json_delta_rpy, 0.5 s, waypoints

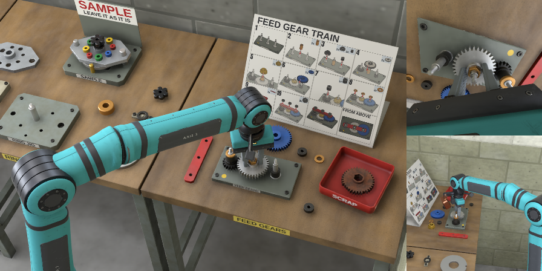R 559 -410 57, 0 0 -100, -48 88 0, 32. Camera -524 -809 1565, 57 29 -77, 36 -93 -8

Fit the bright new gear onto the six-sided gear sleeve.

{"arm": {"position": {"x": 0.3, "y": 0.2, "z": -11.6}, "rotation": {"roll": 0.1, "pitch": -0.1, "yaw": 0.0}, "grip": 0.20}}
